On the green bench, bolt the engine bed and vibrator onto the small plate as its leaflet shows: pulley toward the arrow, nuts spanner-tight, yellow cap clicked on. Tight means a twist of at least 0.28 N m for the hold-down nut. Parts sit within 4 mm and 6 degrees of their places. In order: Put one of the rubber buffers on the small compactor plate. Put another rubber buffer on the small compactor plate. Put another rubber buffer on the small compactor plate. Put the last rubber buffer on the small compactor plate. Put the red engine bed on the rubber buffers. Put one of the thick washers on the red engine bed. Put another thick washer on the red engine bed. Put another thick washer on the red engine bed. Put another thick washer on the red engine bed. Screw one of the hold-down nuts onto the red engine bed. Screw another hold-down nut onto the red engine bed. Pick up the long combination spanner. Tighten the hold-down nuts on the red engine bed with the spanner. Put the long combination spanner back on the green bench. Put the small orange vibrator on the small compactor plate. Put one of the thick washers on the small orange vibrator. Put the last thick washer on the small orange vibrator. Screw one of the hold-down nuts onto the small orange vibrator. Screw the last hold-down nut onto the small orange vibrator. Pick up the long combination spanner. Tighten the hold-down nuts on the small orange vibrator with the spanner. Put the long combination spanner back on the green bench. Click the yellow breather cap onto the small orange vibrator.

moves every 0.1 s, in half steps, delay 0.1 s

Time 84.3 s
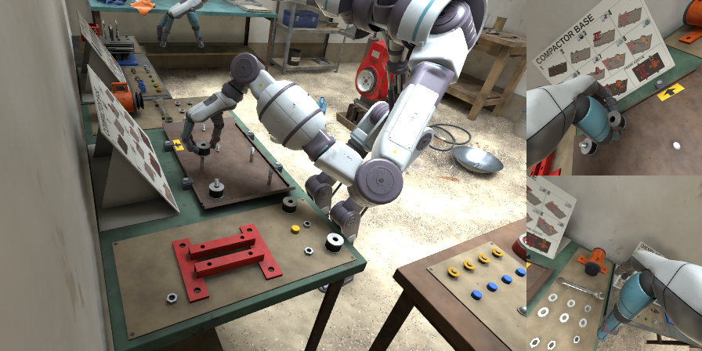C535 R431587585500600500405500469119t521486652i530630654m506630655e519539691 L469627467500600499590500544033t522469653i534417654m509415654e583616423

L500510500
L500510500499500502500
L500508500
L500498500500500500500
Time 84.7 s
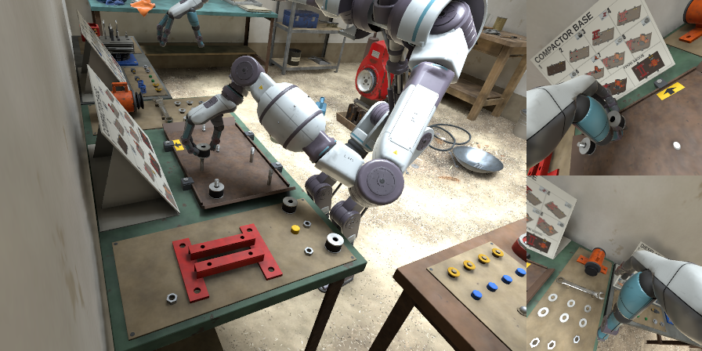C535 R431587585500600500405500469119t521486652i530630654m506630655e519539691 L469629467499600499590501544033t522469653i533417654m509415654e584617423

hold
hold
L500500500
hold
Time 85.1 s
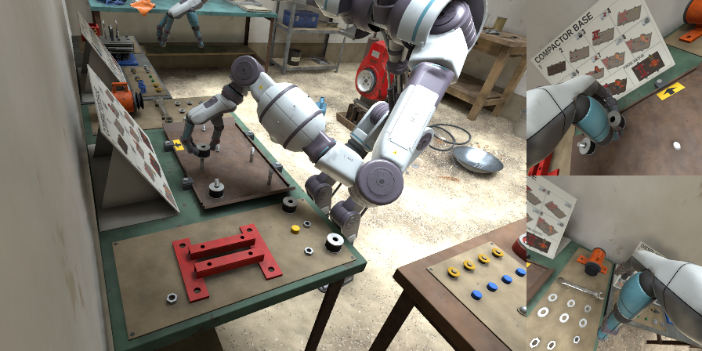C535 R431587585500600500405500469119t521486652i530630654m506630655e519539691 L469628467500600499590501544033t522469653i533417654m509415654e584617423

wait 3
L498502499
L501502498
hold
L502504501
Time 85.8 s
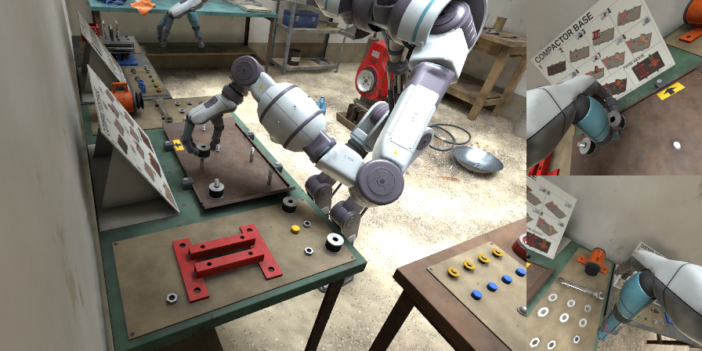C535 R431587585500600500405500469119t521486652i530630654m506630655e519539691 L470628467500600499590501544033t522469653i534417654m509415654e584617423

hold
L499504502
hold
L500506500
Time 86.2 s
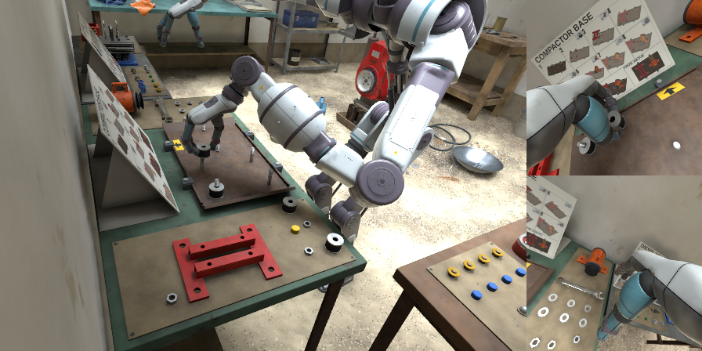C535 R431587585500600500405500469119t521486652i530630654m506630655e519539691 L469629467499600499590501544033t521469653i533417654m509415654e584617423

hold
L500500500
hold
hold
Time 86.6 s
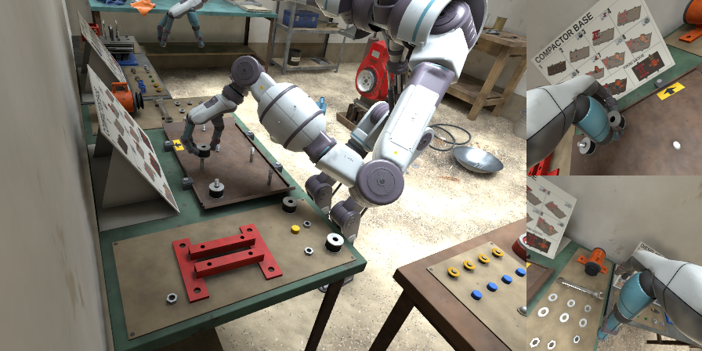C535 R431587585500600500405500469119t521486652i530630654m506630655e519539691 L470628467499600499590501544033t521469653i533417654m509415654e584617423

hold
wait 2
L500494500
L500488500
L498482499
